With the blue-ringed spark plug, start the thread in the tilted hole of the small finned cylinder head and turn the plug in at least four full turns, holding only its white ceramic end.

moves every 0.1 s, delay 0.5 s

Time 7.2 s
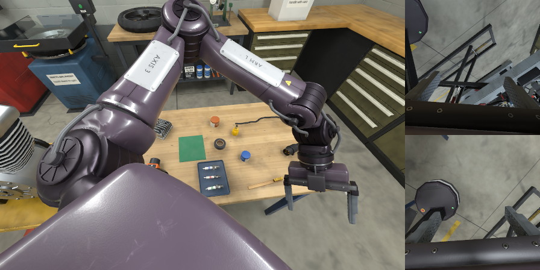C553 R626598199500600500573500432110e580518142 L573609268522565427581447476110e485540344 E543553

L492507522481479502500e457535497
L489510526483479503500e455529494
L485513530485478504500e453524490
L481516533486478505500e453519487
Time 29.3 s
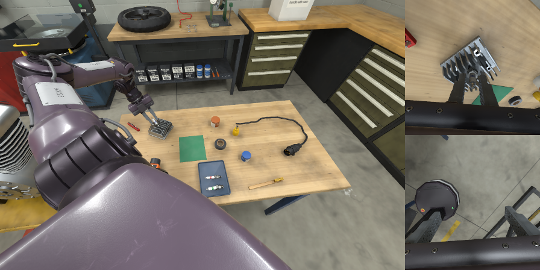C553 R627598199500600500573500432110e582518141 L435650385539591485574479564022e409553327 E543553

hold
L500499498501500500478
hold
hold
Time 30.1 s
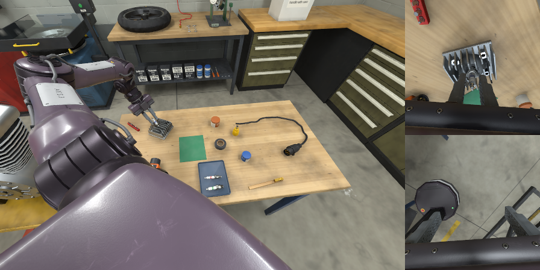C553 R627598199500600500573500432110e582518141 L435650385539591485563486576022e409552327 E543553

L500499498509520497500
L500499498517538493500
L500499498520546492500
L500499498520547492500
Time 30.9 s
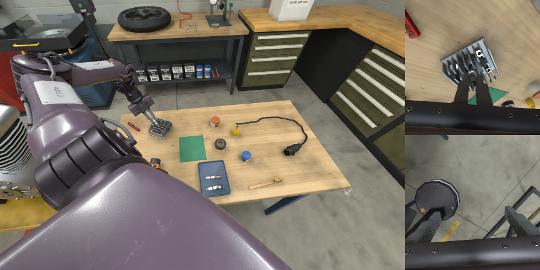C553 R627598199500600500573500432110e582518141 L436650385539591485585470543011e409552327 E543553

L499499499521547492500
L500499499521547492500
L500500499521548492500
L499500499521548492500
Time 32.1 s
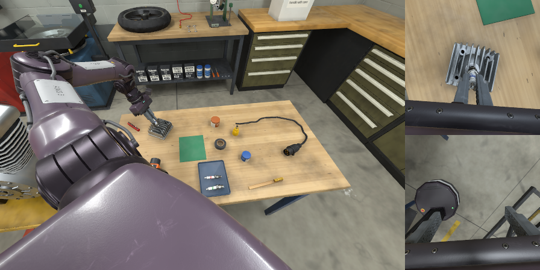C553 R627598199500600500573500432110e582519142 L435650385540591484459502409011e410550328 E543553

L500500500521548492500
L500500499521548492500
L500500499521547492500
L500499499521547491500
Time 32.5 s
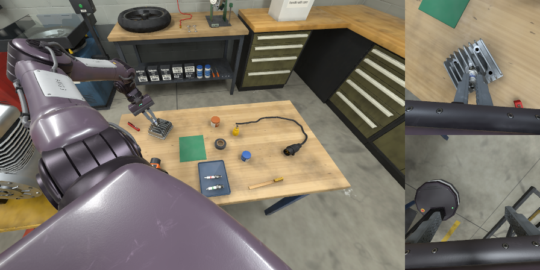C553 R627598199500600500573500432110e582519142 L436650385539591484413532463011e412543329 E543553

L500499499521548492500
L500499499521548492500
L500499499520547492500
L501499498521547492500
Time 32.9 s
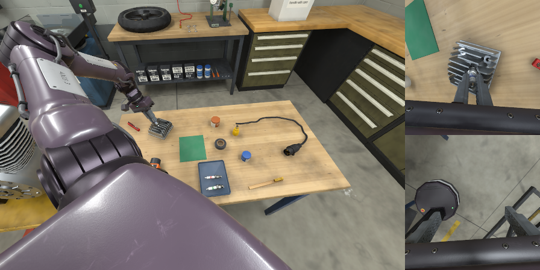C553 R627598199500600500573500432110e582519142 L435650385539591484419542541011e415537331 E543553

L500499498521547492500
L500499498521548492500
L500499498521547492500
L500499498519544493515
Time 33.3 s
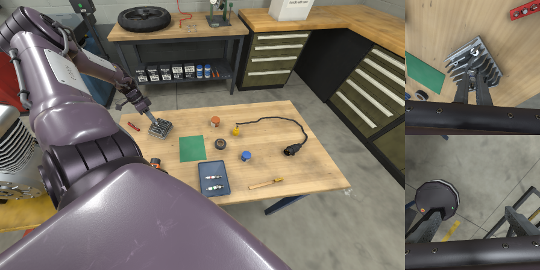C553 R627598199500600500573500432110e582519141 L435650385539591485476527593011e420533333 E543553

L500499498512527496511
L500499499504509499500
hold
L499499499499496500500
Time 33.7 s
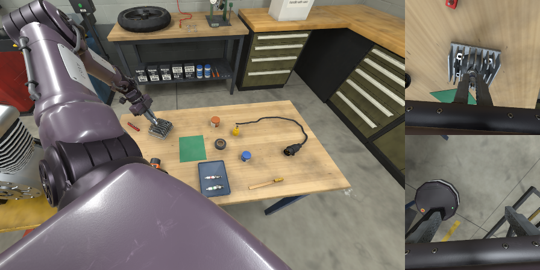C553 R627598199500600500573500432110e582518141 L436650385540591485547494588011e425532335 E543553

L499499499491479503500
L499499498483461507500
L500499499480454508500
L501499499480453508500
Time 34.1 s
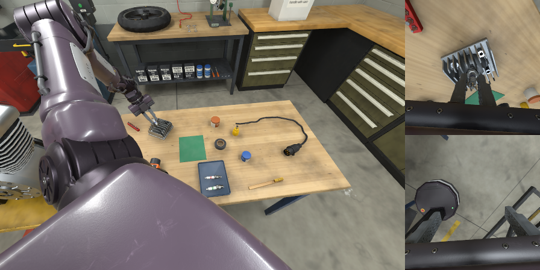C553 R627598199500600500573500432110e582518141 L436650385539591484573480566026e427531336 E543553

L500498499480453509500
L500499499479453509500
L500499499480452508500
L499499498480452508500
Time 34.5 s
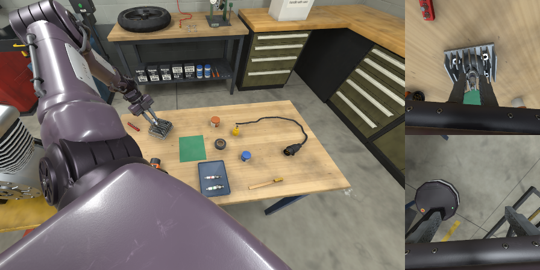C553 R627598199500600500573500432110e582518141 L435650385539591484541498591022e423532334 E543553

L500499498479453508500
L500499499479453508500
L500499499480453509500
L500498499480453509500
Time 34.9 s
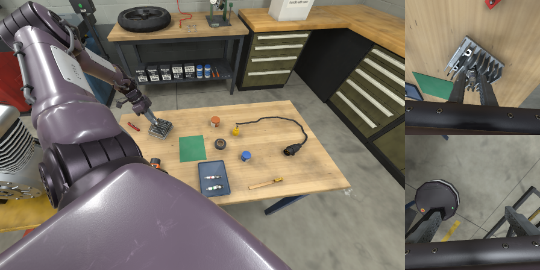C553 R627598199500600500573500432110e582518141 L436650385539591484470529591022e418534332 E543553

L499499498480453508500
L499499498480452508500
L500499498479453508500
L500499498479453508500
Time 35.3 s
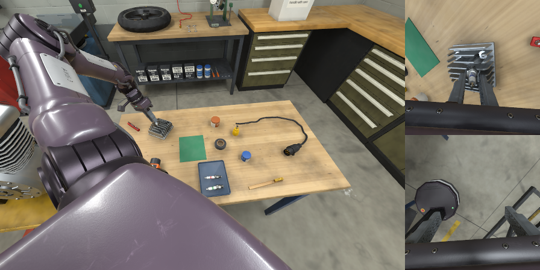C553 R627598199500600500573500432110e582518141 L436650385540590484417543535022e415539330 E543553

L499499498479453509500
L500498499480453509500
L500499497480453509500
L500499497480453508500
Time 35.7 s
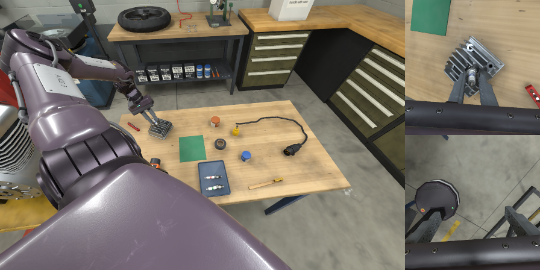C553 R627598199500600500573500432110e582518141 L435650385540591485415530458022e411545328 E543553

L500498497479452508500
L500498497479452508500
L500499498480453508500
L500499498480453508500
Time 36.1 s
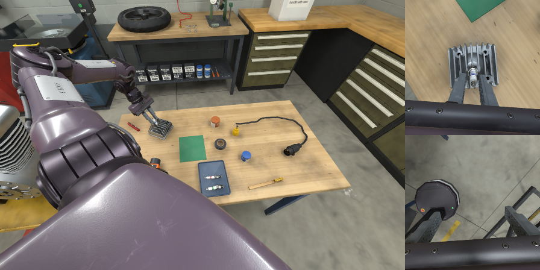C553 R627598199500600500573500432110e582518141 L435650385539591485465499406022e410551328 E543553

L500498498480452508500
L500499497480452509500
L500499497480453509500
L500498498480453508500
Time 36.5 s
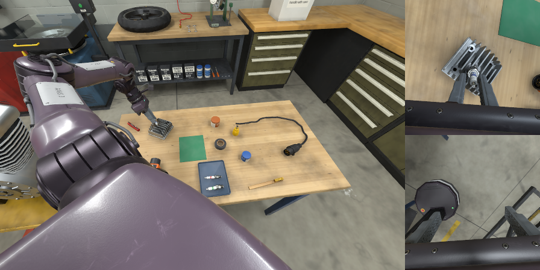C553 R627598199500600500573500432110e582518141 L435650385539591484537469412022e410554327 E543553

L499499498480452508500
L500499498479452508500
L500499498479452508500
L500499498481455507500
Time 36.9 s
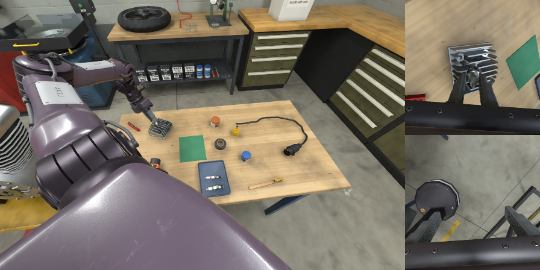C553 R627598199500600500573500432110e582518141 L435650385539591484586458472022e410552327 E543553

L499499498489473505500
L500498498496491502500
L501499498
hold
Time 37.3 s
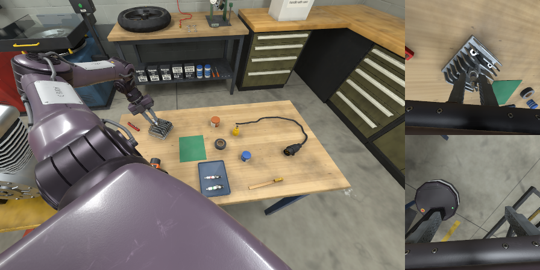C553 R627598199500600500573500432110e582518142 L436650385539591484583472549022e410553327 E543553

hold
L499499499501500500478
hold
L500498498
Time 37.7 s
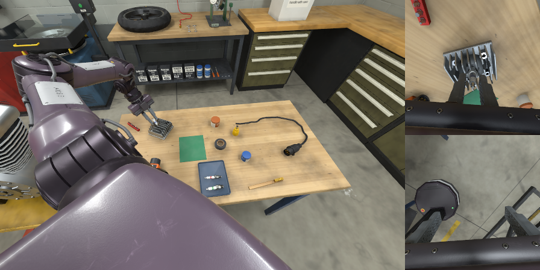C553 R627598199500600500573500432110e582518142 L435650385539591484563486577022e410553327 E543553

hold
hold
hold
L500499498501503499500
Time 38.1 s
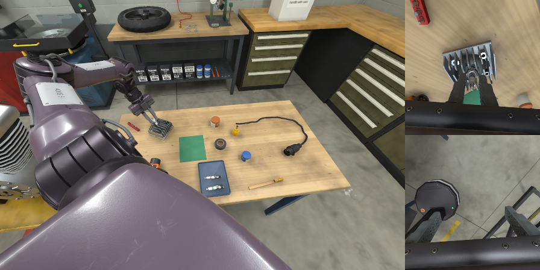C553 R627598199500600500573500432110e582518141 L435650385539591485563486576022e409552327 E543553

L500499498508520496500
L500499497517538493500
L500499497520546492500
L500499497520548492500e501504501
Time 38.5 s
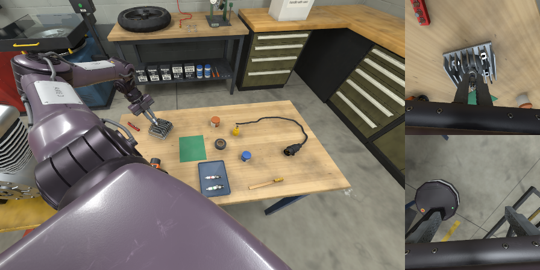C553 R627598199500600500573500432110e582518141 L435650385539591485563486576011e409552327 E543553

L500499498521548492500e499506500
L500499498521548492500
L500499498523552491500
L500500498522550491500
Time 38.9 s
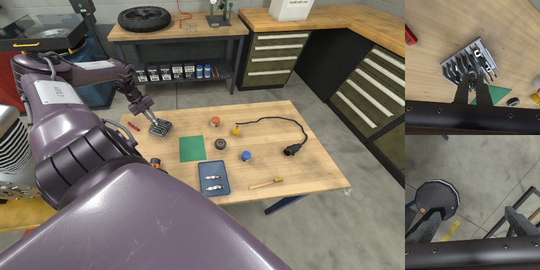C553 R627598199500600500573500432110e582518141 L435650385539591485588468534011e409552327 E543553

L499500498521548492500
L499500498520547492500e502499501
L499500499521547492500
L499500499521548492500
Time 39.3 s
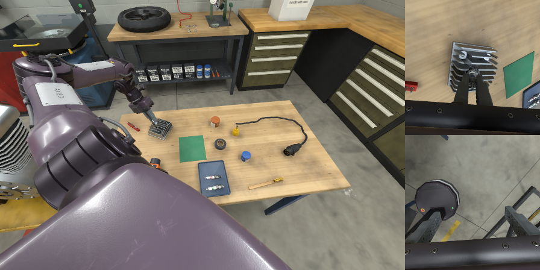C553 R627598199500600500573500432110e582519141 L436650385539591485580458457011e409553327 E543553

L498500499521548492500
L498500500521548492500
L499500500521548492500
L499501500522548492500e505484502
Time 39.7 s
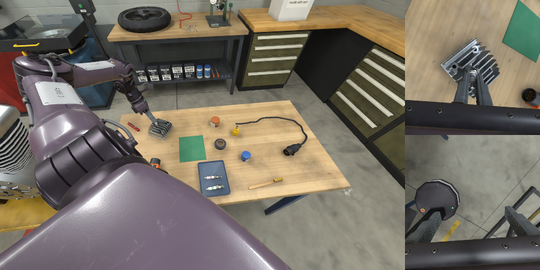C553 R627598199500600500573500432110e582519142 L436650385540590485523474406011e409552328 E543553

L499501500522548492500
L500500500521548492500
L500500500521548492500
L500500500521547492500
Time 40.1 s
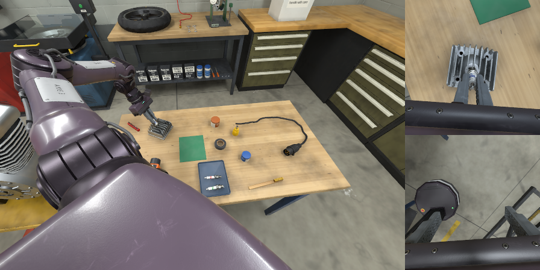C553 R627598199500600500573500432110e582519142 L435650385539590484452506413011e410549328 E543553

L500500500521547492500
L500500500521547491500
L501500500521548491500
L501500499521548492500
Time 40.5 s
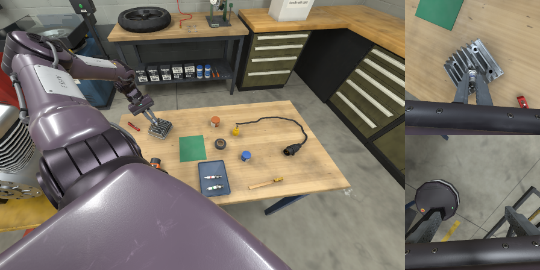C553 R627598199500600500573500432110e582519142 L436650385539591484410534473011e413541330 E543553

L501500499521547492500
L500499498521547492500
L500499498521548492500
L500499498521547492500
